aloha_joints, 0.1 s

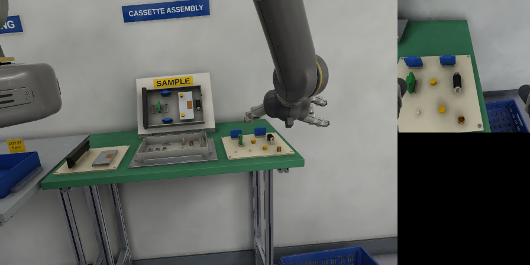R joints 45 64 25 94 63 43 -68, 732 -83 109, 61 60 -52, 70 -71 0, 150, tips 0 -88 177, 30 125 157, 0 85 179, -30 123 158. Torso joints 853. Base. Camera 48 -560 338, 59 75 -31, 76 -64 -8
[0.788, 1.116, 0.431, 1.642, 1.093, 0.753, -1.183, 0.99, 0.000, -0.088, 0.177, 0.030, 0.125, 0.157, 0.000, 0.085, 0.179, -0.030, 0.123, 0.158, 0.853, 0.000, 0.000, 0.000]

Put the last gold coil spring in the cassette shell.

[0.797, 1.088, 0.456, 1.709, 1.243, 0.637, -1.212, 0.88, 0.000, -0.079, 0.176, 0.030, 0.124, 0.157, 0.000, 0.075, 0.178, -0.030, 0.125, 0.157, 0.853, 0.000, 0.000, 0.000]
